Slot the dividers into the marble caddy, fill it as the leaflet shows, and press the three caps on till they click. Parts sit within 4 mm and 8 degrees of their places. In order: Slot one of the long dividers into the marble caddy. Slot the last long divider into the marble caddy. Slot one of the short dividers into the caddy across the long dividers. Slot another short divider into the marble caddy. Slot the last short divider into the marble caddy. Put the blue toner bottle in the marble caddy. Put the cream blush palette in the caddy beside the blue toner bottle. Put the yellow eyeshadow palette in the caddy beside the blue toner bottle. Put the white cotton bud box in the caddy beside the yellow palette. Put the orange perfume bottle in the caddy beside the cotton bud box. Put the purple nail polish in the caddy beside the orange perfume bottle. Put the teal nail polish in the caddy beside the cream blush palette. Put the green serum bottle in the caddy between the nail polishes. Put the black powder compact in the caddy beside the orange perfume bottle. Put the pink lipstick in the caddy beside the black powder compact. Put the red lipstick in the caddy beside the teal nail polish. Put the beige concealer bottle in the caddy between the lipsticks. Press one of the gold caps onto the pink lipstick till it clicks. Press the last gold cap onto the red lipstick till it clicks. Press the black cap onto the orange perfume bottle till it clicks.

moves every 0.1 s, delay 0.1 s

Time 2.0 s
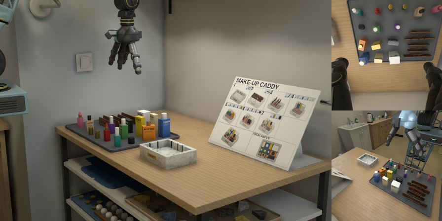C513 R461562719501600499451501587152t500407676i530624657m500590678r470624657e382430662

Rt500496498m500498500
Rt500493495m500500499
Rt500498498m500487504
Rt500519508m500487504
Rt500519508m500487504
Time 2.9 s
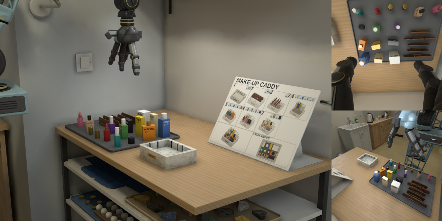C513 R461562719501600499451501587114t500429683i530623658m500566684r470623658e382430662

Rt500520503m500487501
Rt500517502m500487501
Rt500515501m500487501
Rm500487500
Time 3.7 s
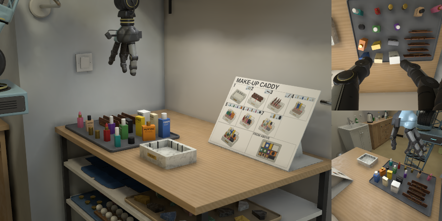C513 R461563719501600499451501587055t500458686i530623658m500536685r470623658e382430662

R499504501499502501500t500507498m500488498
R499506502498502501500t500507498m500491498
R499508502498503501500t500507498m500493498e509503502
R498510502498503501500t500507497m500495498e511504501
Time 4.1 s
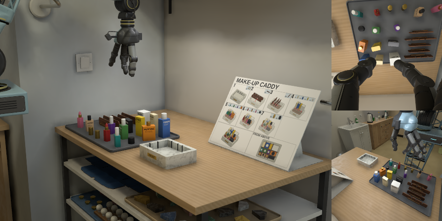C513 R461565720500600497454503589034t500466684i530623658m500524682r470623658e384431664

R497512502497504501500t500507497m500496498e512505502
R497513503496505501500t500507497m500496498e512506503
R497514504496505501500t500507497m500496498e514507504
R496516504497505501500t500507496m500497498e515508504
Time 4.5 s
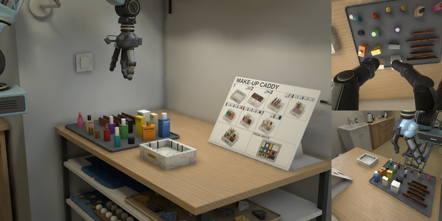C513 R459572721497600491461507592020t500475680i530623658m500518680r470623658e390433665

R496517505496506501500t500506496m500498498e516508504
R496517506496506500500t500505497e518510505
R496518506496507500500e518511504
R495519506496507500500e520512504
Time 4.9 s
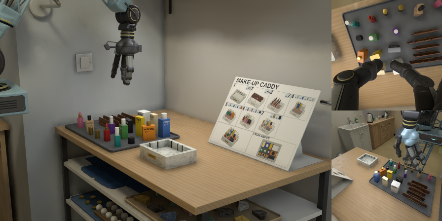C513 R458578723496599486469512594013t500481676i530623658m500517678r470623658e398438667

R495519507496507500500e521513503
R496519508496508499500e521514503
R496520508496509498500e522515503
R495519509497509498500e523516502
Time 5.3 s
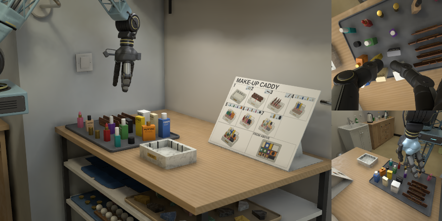C513 R455588727495598480483519597013t500481676i530623658m500517678r470623658e407444668

R495519510497509498500e523517501
R496519511498509498500e523518501
R496519512499509497500e523518500
R496517513499509497500e523519499
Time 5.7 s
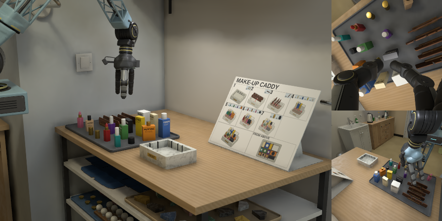C513 R454595731496597478496522597013t500481676i530623658m500517678r470623658e417451669

R496516513499510497500e523520498
R496516514500511496500e522521498
R497515515501511496500e522521497
R497513516501511496500e522521496
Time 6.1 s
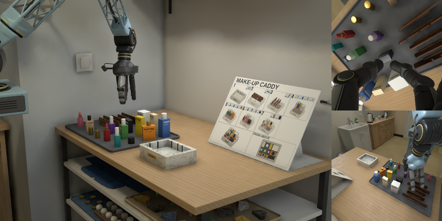C513 R452602738497597478513522597013t500481676i530623658m500517678r470623658e427461668

R498512516502511496500e521522495
R499511516503511496500e520522494
R499509517503511496500e519522494
R499508517504512496500e518522494
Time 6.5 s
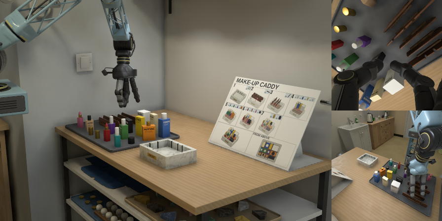C513 R452608746500598482533517593013t500481676i530623658m500517678r470623658e436470666

R500507517504512496500e517521493
R501505517505512496500e516521493
R501504517505512496500e516521493
R502503516505512497500e514520494
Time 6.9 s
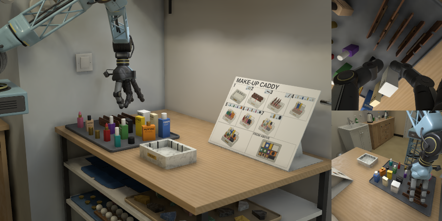C513 R452610754503599488551509585013t500481676i530623658m500517678r470623658e443480663

R502502515505511497500e513519493
R503501514505511497500e512519492
R504500514506511498500e511518492
R504499514506511498500e510517492
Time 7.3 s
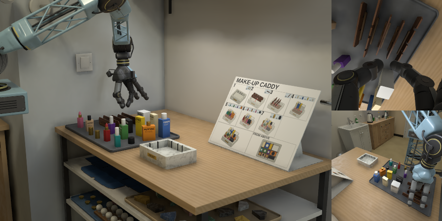C513 R454610761505600495565500576013t500481676i530623658m500517678r470623658e448488660

R503498512505510498500e509516493
R504498510504509498500e508514494
R504498510504508499500e507513494
R503498509504508499500e506512494
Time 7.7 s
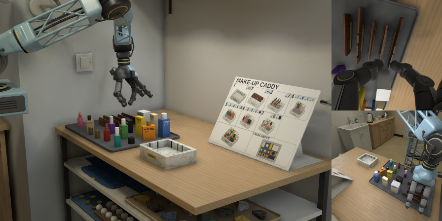C513 R455609765507600500574495567013t500481676i530623658m500517678r470623658e452494658

R503498507504507499500e505510495
R503498506504506499500e504507495
R503498505503504499500e504507496
R502499504502503500500e503506497
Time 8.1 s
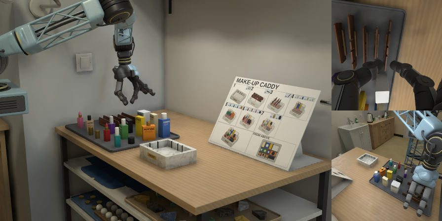C513 R457608768508600505580491559013t500481676i530623658m500517678r470623658e454498656

R501499503501503500500e502505499
Re501502499
hold
hold
R500500500
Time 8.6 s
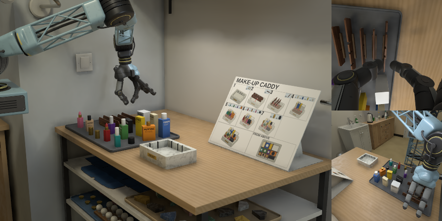C513 R457608769508600505581490557013t500481676i530623658m500517678r470623658e455499656

hold
Rt500496499m500504500
hold
Rm500503500
Rt500498500
hold
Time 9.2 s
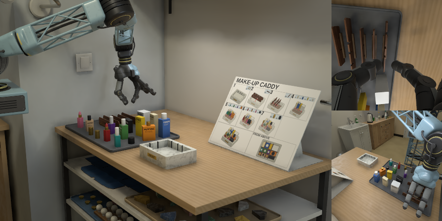C513 R457608769508600505581490557020t500477676i530623658m500520678r470623658e454499656

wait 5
R501502502500501500500t500503500m500497500
R501506504t500504500m500495500
R500511504t500504500
R500514501t500501500m500499500
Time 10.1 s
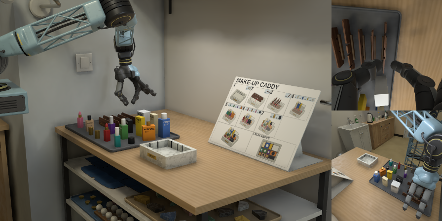C513 R457611770508600505582490557013t500480676i530623658m500517678r470623658e455501658

R500518500t500504499i500499500m500494498r500499500e503510503
R500521500t500501500i500501499m500499500r500501499e504513502
R501522500m500498500e504513503
R500521500t500504499i500502498m500494498r500502498e504513503
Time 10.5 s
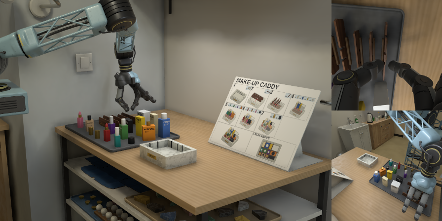C513 R458621770508600505582490557009t500482675i530621660m500514678r470621660e456506659

R500519500t500499500i500504497m500501500r500504497
R500515500t500500501i500504496m500502501r500504496
R499509500501501500500i500504496r500504496
R500505499i500502498r500502498
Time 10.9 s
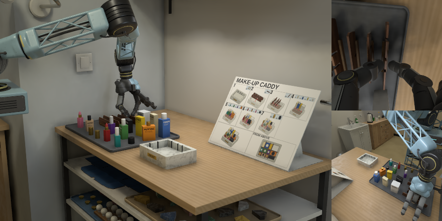C513 R457626770508600506582490556009t500482676i530624657m500514678r470624657e457509661

R500503499
R500501500
hold
hold
Rt500504500m500496500
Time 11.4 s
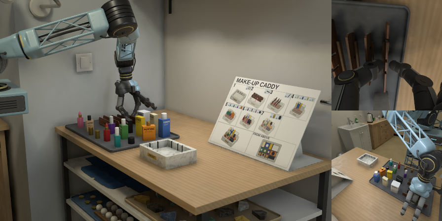C513 R457627770508599506582490556009t500482676i530625657m500515678r470625657e457510660

Rt500506500m500495500
Rm500494500
Rt500506500m500494500
Rt500503499m500496498
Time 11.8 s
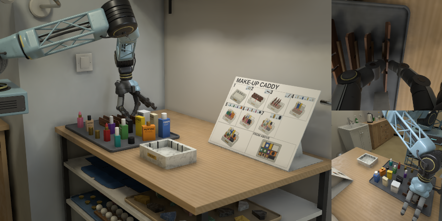C513 R457627770508599506582490556001t500487677i530625657m500511679r470625657e457510660

Rt500507496i500495505m500489494r500495505
Rt500511494i500493506m500482490r500493506
Rt500512494i500493506m500481490r500493506
Ri500492506m500481491r500492506
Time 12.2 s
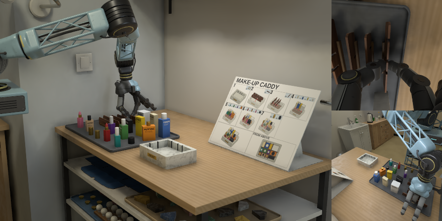C513 R457627770508599506582490556000t500488675i530619662m500510678r470619662e457510660

R500496500i500492506r500492506
R500488500i500492506r500492506
R500477500i500492505r500492505e497488496
R500468500i500492505r500492505e496485494
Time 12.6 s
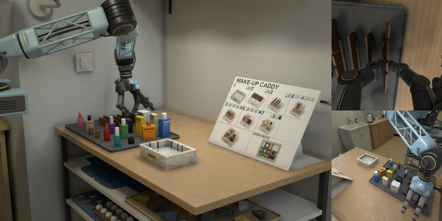C513 R457620770508599506582490556000t500488675i530609669m500510678r470609669e457507659

R501459496i500492505r500492505e494479489
R503451490i500492505r500492505e492473483
R508453477e492473472
R513465461e494477458
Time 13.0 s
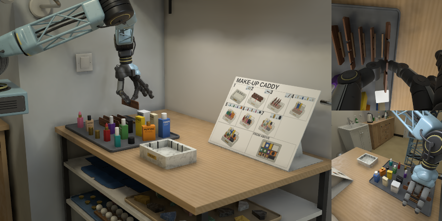C513 R459602765509599506582489556000t500488675i530601674m500510678r470601674e453496651

R518480448e495484448
R521491441e495490445
R521499440e494495445
R522502440e492497447
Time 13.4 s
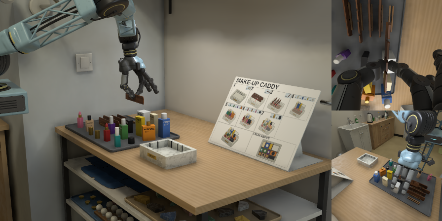C513 R467597741509599506582489556000t500488675i530600675m500510678r470600675e451490627

R522502441e489498448
R521503441e487499450
R521503441e486500451
R521503441e485501452
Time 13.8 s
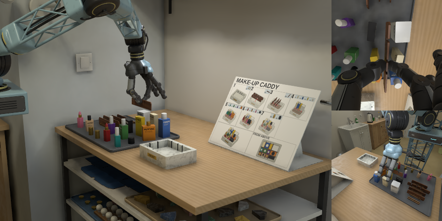C513 R478598711508599506582489556000t500488675i530600675m500510678r470600675e445490604

R521503441e483502454
R521504441e481503456
R521503441e480504457
R521503441e479505459
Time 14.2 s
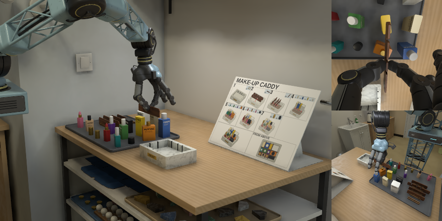C513 R485600689508599506582490556000t500488675i530600675m500510678r470600675e436491584

R521503441e478505461
R521503441e478506464
R521503441e479507467
R521505441e480508470
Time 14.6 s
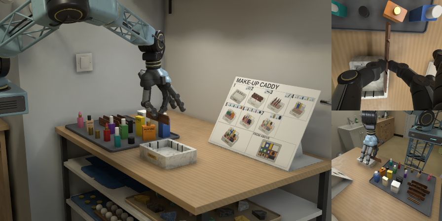C513 R495601662508599506582490556000t500488675i530600675m500510678r470600675e427495568

R520509444e482510473
R518513449e485513476
R515518459e490513482
R511522471e496514488
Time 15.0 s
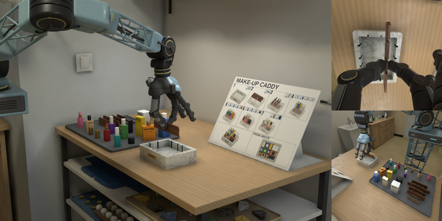C513 R502607640508599506582490556000t500488675i530600675m500510678r470600675e420500557

R506522484
R503517494
R500511499
R499505500
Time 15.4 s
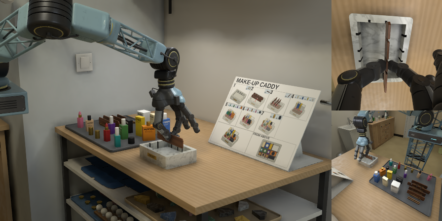C513 R504615636508600506582490556000t500488675i530600675m500510678r470600675e421504556

hold
hold
hold
R498501500501500492500
R495502500502500485500e480493485
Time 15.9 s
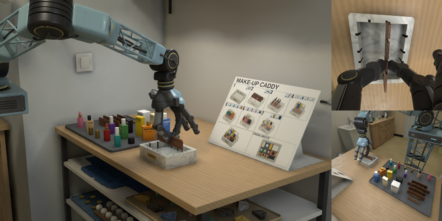C513 R504615636512599506582486556000t500488675i530600675m500510678r470600675e419503555

R493502499502500486500
R496503499502500491500
R498503500501499495500
R498501500500498498500
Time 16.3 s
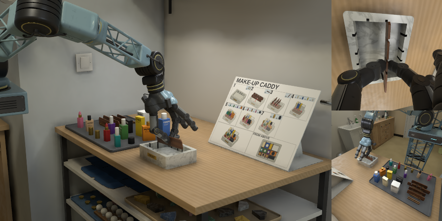C513 R502616635526596508579474555000t500488675i530599675m500510678r470599675e413502550

R498500500500497500500
R499501500
R500503500502499502500
R501504501503500504500
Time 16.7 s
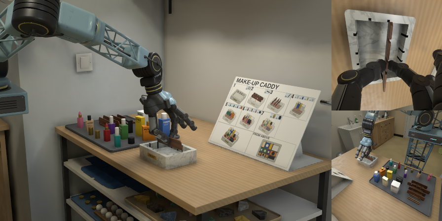C513 R502616635526596510577473558000t500488675i530599675m500510677r470599675e413503550

R501504501503501504500
R501503502502501503500
R499503501502502502500
R498503501501502501500
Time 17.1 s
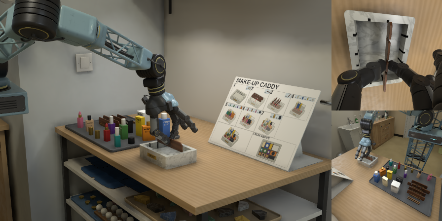C513 R502617635522597513580475555000t500488675i530599675m500510677r470599675e413505549

R498503501500502501500
R499503501499502502500
R501503502497501505500
R503503503496499507500
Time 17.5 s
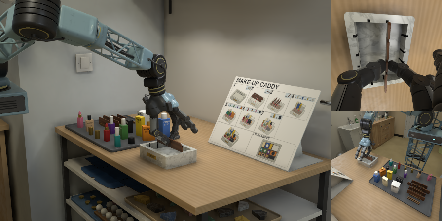C513 R502617635520597512581477553000t500488675i530599675m500510677r470599675e415504551

R503504504496499507500
R502505503497499505500e513507509
Re508506505
hold
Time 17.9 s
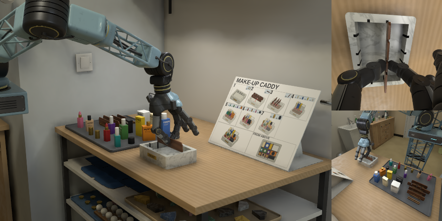C513 R503617636512599507582486555000t500488675i530599675m500510677r470599675e420505554

hold
R500501501
R500498501
R500495501
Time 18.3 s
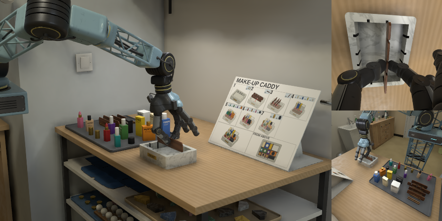C513 R503617636512599507582486555000t500488675i530599675m500510677r470599675e420505554

R500493500
R500495500
R500497500
hold
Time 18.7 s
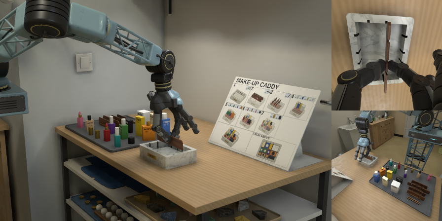C513 R503615636512599507582486555000t500488675i530599675m500510677r470599675e419503555

hold
hold
R498501501499500497500
R496503501498500493500e495493499
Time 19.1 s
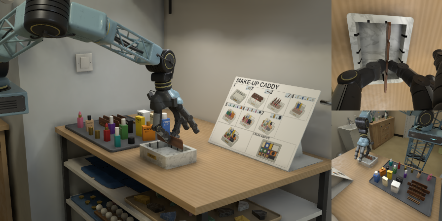C513 R503615636514599506582485555000t500488675i530599675m500510677r470599675e419502555

R496503500498500491500e492494496
R497503499500499492500e492496495
R498502499
R498501500500498498500
